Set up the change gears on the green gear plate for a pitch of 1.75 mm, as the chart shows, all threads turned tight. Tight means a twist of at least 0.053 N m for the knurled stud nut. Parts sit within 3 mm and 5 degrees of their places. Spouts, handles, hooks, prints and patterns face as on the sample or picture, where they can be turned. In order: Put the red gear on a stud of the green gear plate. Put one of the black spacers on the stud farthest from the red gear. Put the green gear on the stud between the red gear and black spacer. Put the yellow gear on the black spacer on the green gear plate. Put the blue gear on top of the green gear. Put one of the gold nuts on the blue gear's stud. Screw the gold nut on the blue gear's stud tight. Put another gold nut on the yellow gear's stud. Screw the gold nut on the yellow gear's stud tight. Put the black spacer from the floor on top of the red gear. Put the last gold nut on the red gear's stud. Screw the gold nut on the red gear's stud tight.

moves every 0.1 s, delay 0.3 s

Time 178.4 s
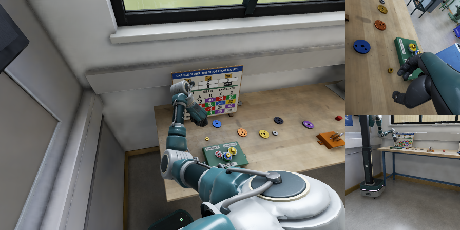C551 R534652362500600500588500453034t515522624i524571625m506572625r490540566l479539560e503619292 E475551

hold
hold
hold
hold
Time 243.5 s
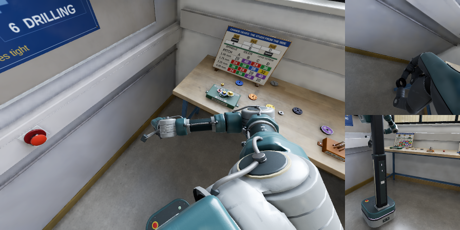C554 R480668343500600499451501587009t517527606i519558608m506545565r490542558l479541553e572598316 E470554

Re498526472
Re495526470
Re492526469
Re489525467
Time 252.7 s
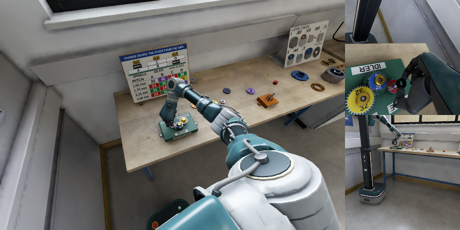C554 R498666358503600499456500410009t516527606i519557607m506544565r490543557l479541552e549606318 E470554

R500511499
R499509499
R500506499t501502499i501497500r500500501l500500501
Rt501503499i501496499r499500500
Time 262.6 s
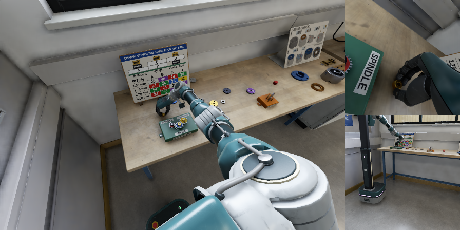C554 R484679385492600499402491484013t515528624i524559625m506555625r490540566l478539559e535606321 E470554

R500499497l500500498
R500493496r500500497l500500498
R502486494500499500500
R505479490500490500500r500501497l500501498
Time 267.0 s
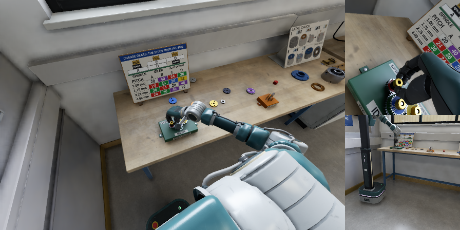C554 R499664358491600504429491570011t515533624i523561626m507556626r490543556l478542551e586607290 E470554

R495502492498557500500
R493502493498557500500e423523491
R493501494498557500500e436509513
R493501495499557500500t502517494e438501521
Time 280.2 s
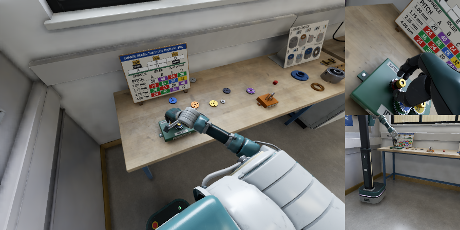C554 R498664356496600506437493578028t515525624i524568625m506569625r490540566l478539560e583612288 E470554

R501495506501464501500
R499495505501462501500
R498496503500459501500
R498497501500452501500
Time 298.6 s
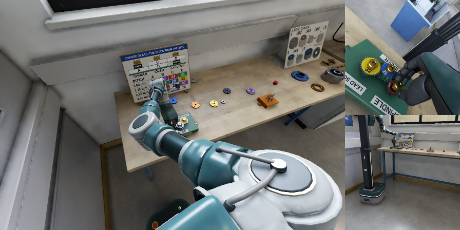C554 R501666358504600492548491413009t509530624i524555625m507554625r490541557l478541552e481595305 E470554

Re498479512
Re500479513
Rt516521493i495487494m498487493e502480514
Re504480514
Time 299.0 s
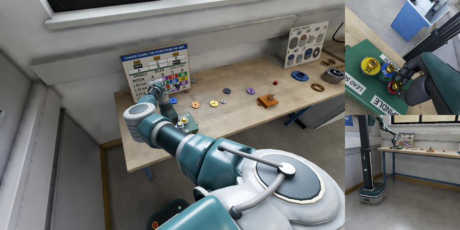C554 R501666358504600492549491413009t510530624i525555625m507554626r490543556l478542551e478587308 E470554

R503498501e505481513
Rm502489494e507481515
R502498500e509482515
Re511483516
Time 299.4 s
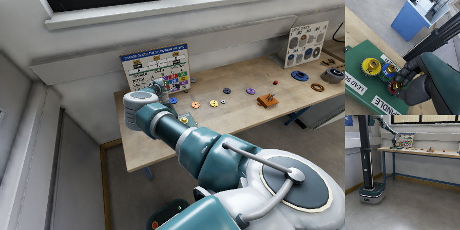C554 R501666358504600492548491413010t514529624i523555625m503554625r490543556l478541551e477578312 E470554

Rt509522493i498488495e512484515
Re514485516
Ri498487495m498486493e515486515
R503498502t506516496i498491497m498490495e515489513
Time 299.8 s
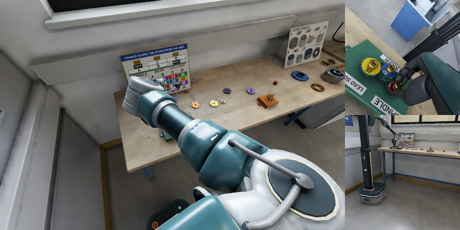C554 R501666358504600492549491413012t515529625i523556625m507556626r490543556l478542551e479570318 E470554

Rt502505499i499498499m499497499e512493509
R503497502t500499500i499501500m501501500
R503497501t501498500i499502500m501501500
R502495500t501498500i499502500m501501499
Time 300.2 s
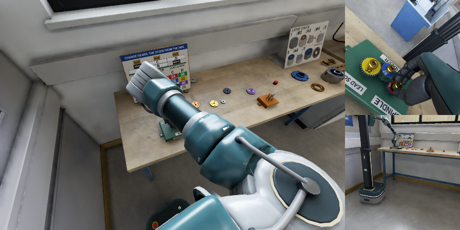C554 R501665358504600492548491413012t515529625i525556626m506556626r490543556l478542551e484563323 E470554

R502488500t501497500i500502500m500501499
R501479499t500495500i500508500m500506499r500499502l500499501
R501466495t500491500i500513500m499514499r500499504l500499503e492472497
R503457492t500495500m499512499
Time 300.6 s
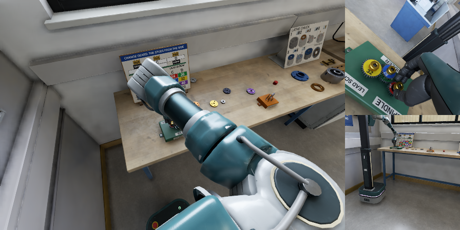C554 R501664358504600492548491413017t515527625i523558626m508560627r490543556l478542551e485562324 E470554

R505453488t500499500m499507500r500499506l501499505e492457492
R507456486t500502500m500501500e495460492
R506466488r500500504l500500503e496471492
R504478492r500500502l500500502e498483494
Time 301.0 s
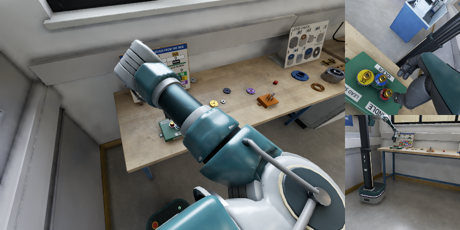C554 R502649356504600492548491413036t515520625i523570626m507572625r490542560l478540554e481549321 E470554

R501489496t500501500r500500502l500500502
hold
R500500498r500499501
Rr500499501l501499501
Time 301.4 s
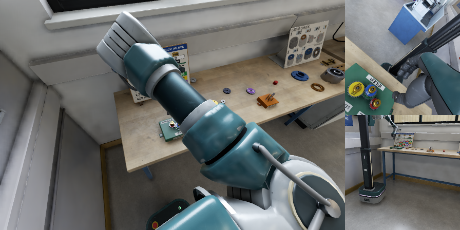C554 R504637353504600492548492413035t515521625i523571626m507572626r490541564l478540558e479535318 E470554

R499499497
R494499493
R488499487
R481500480
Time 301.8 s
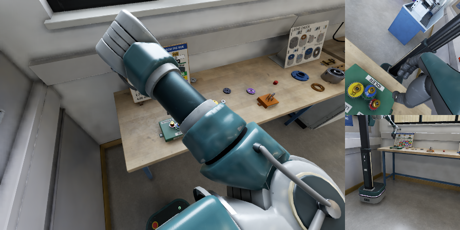C554 R504636353504600492548491413034t515522625i523571626m507572626r490540566l479539559e479535317 E470554

R477500476
R480499479e483502482
R486499485
R494500492
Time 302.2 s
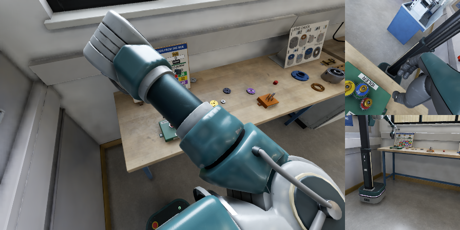C554 R498636347504600492548491413034t515522625i523571626m507572626r490540566l479539560e475534314 E470554

R498500497
hold
hold
hold
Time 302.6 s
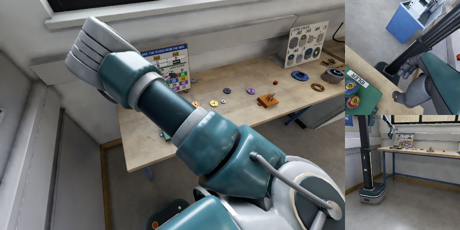C554 R494636342504600492548491413034t515522625i523571626m507572626r490540566l479539560e470534308 E470554

hold
R500499498
R500499497
hold
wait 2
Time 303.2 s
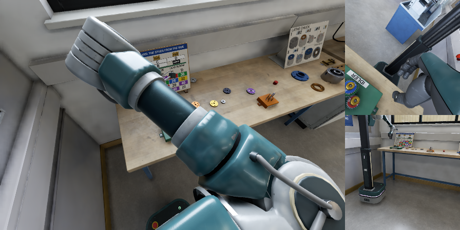C554 R494636342504600492548491413034t515522625i523571626m507572626r490540566l479539560e470534308 E470554

R500500499
hold
hold
hold
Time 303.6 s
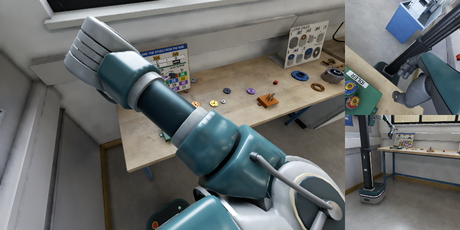C554 R494636342504600492548491413034t515522625i523571626m507572626r490540566l479539560e469534308 E470554

hold
hold
hold
hold
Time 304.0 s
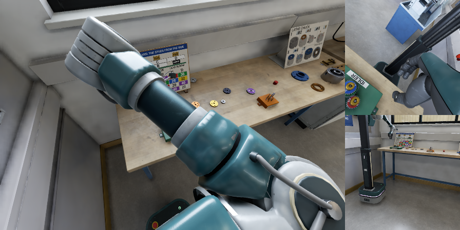C554 R494636342504600492548491413034t515522625i523571626m507572626r490540566l479539560e469534308 E470554

done
